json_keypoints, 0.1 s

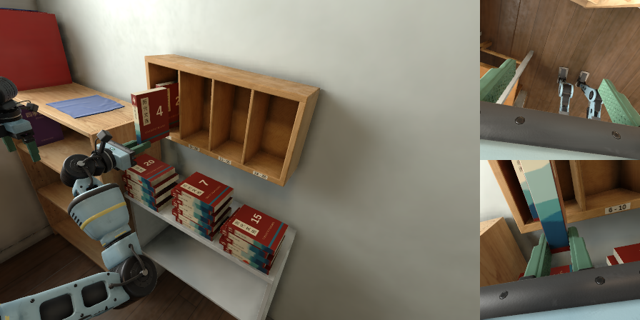R 655 -125 302, 99 -15 0, -15 -99 -1, 23. L 505 249 222, 0 0 -100, 0 -100 0, 110. Base. Camera 128 -628 685, 82 25 -52, 36 -93 12
{"right": {"points": [536.6, -107.4, 302.3, 658.4, -104.0, 302.5, 652.1, -146.3, 302.2]}, "left": {"points": [504.9, 248.6, 342.1, 504.9, 183.6, 222.1, 504.9, 313.6, 222.1]}, "base": [0.0, 0.0, 0.000]}

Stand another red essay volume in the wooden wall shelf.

{"right": {"points": [569.0, -112.1, 302.4, 689.2, -119.8, 303.3, 686.2, -139.7, 303.2]}, "left": {"points": [504.9, 248.7, 342.0, 505.0, 183.6, 222.0, 504.9, 313.6, 222.0]}, "base": [0.0, -0.1, 0.000]}
